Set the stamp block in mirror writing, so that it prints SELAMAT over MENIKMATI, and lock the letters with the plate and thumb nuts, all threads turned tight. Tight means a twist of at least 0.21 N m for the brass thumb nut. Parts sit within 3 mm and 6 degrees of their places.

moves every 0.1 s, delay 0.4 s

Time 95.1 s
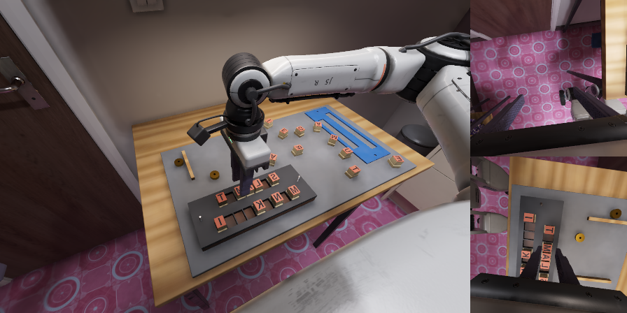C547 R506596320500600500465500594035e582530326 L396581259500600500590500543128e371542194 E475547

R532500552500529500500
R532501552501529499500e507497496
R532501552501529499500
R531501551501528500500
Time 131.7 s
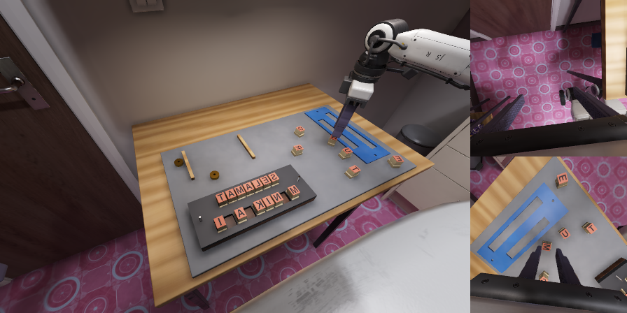C547 R584597371500600500452500413037e616531303 L396581259500600500590500543128e371542194 E475547

hold
R499507500
R499514500
R500516501
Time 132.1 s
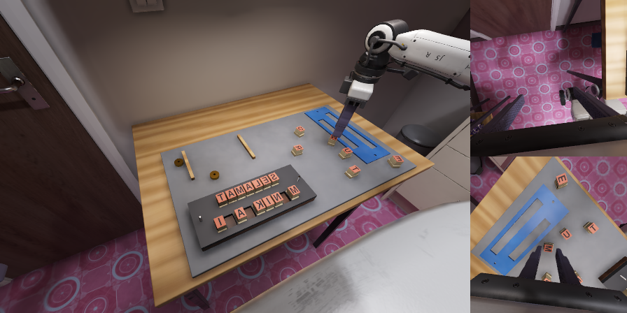C547 R584597371500600500451500413037e616531303 L396581259500600500590500543128e371542194 E475547

R500516500
R499513500
R500509500
R500504500
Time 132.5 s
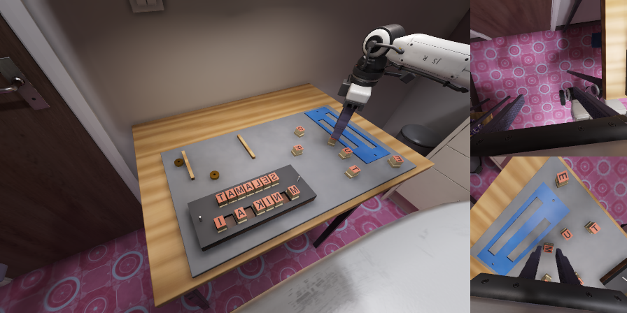C547 R584600371500600500452500412037e616531303 L396581259500600500590500543128e371542194 E475547

hold
hold
R500500500500500500463
hold
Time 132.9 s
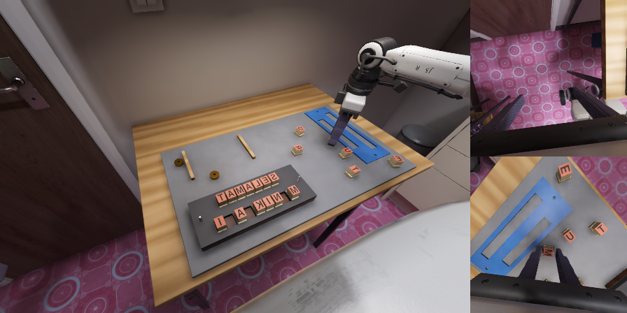C547 R584606371500600500452500412037e616533303 L396581259500600500590500543128e371542194 E475547

hold
hold
hold
hold
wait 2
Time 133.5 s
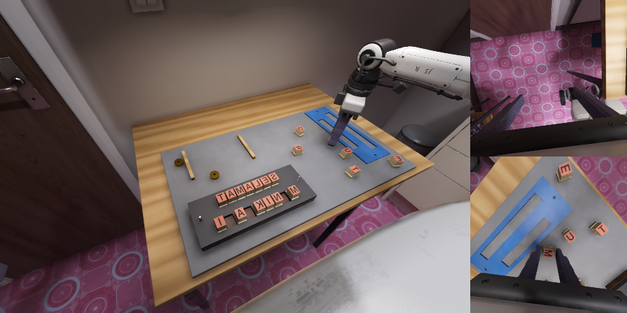C547 R584606371500600500452500412029e616533303 L396581259500600500590500543128e371542194 E475547

R500485500
R499471500500499500500
R495469496500493500500
R490476490499484500500
R481485482498469500500
R472494475498456501500
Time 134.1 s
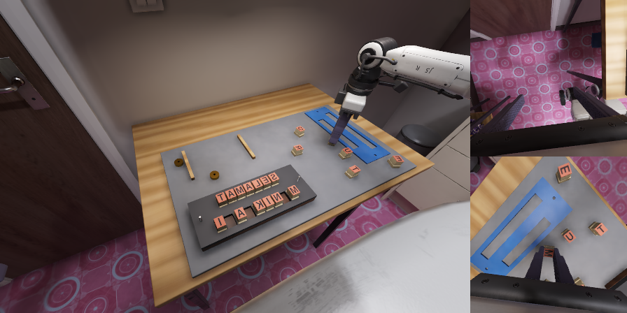C547 R584603371500600500452500412023e616532303 L396581259500600500590500543128e371542194 E475547

R469498472499451502500
R469500471499451502500
R468500471498451502500
R468501471498450503500e498497501
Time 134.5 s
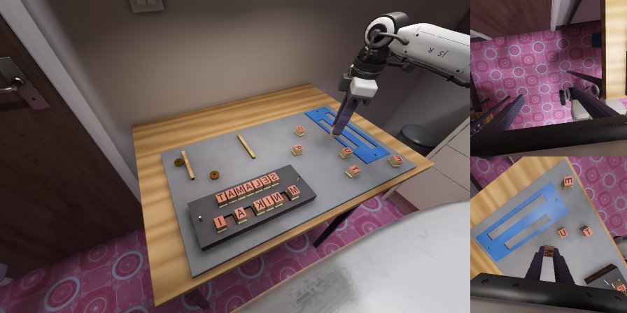C547 R577592365500600499486499401023e617531302 L396581259500600500590500543128e371542194 E475547

R468500471499450503500e497496503
R468500471499450503500e496497505
R468500472499450504500
R468500472499451504500
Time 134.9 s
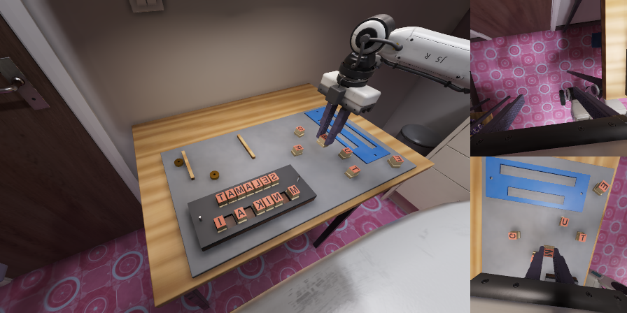C547 R563592352499600497559498419023e617531302 L396581259500600500590500543128e371542194 E475547

R468500471500451504500
R468500471500450505500
R468500472500450505500
R468501471500451505500e484495514
